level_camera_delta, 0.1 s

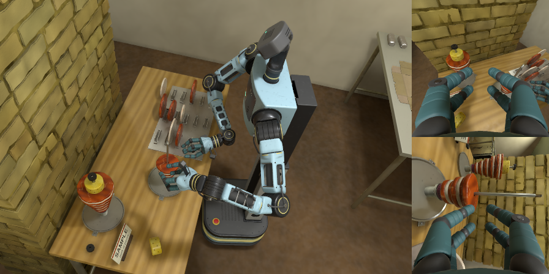R 37 1331 951, -93 20 -30, -19 -98 -6, 19, tips 19 -17 131, 19 18 131, -19 17 131, -19 -17 131. L -33 1090 669, -73 48 49, 56 0 83, 26, tips 19 21 131, 19 -21 131, -19 -21 131, -19 21 131. Base. Camera 1531, 8 78 62, 99 -10 0

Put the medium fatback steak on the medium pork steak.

R495473535503506481499t500500500i500499500m500500500r500500500 L500500500500500500499t500500500i500500499m500500500r500500500 B500500500
